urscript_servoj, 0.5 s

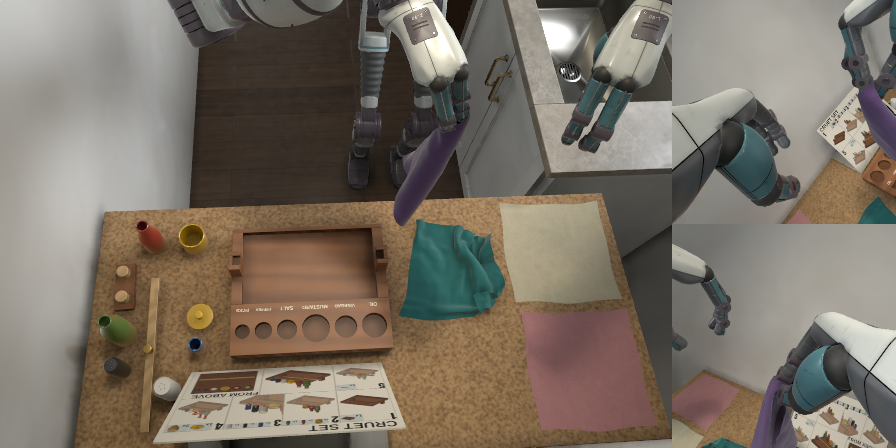R joints 133 41 -58 94 78 -81 53, 767 -100 593, 22 38 -90, 96 10 27, 0, tips 19 46 153, 30 60 154, 6 62 154. L joints 152 38 -85 86 92 -69 28, 792 74 602, 27 -12 -96, -85 43 -29, 43, tips 21 -26 153, 30 -90 155, 6 -89 155. Torso joints 438. Base. Camera 1215 -303 1214, -40 4 -91, 3 100 3
servoj([2.3225, 0.7085, -1.0191, 1.6401, 1.3627, -1.4145, 0.9227]) # right
rq_move(255) # right
set_thumb([0.019, 0.046, 0.153]) # right
set_index([0.030, 0.060, 0.154]) # right
set_middle([0.006, 0.062, 0.154]) # right
servoj([2.6466, 0.6555, -1.4832, 1.4994, 1.6038, -1.1960, 0.4936]) # left
rq_move(163) # left
set_thumb([0.021, -0.026, 0.153]) # left
set_index([0.030, -0.090, 0.155]) # left
set_middle([0.006, -0.089, 0.155]) # left
set_torso([0.438])
set_base([0.000, 0.000, 0.0000])

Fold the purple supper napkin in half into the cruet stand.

servoj([2.3229, 0.7076, -1.0194, 1.6400, 1.3623, -1.4149, 0.9232]) # right
set_thumb([0.022, 0.060, 0.150]) # right
set_index([0.029, 0.053, 0.151]) # right
set_middle([0.006, 0.060, 0.153]) # right
servoj([2.6373, 0.6720, -1.4715, 1.4947, 1.6197, -1.1954, 0.4854]) # left
rq_move(165) # left
set_thumb([0.021, -0.027, 0.153]) # left
